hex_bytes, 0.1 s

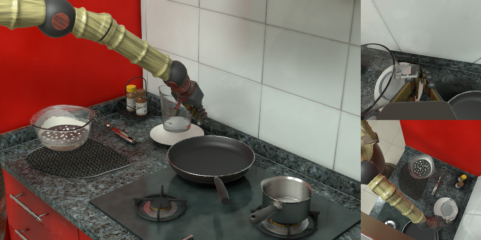R 73 793 1812, 33 75 57, 84 4 -54, 8. Camera 898, 0 41 91, 100 0 0

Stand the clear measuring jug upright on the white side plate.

7BA8088537FF8037D8FFF
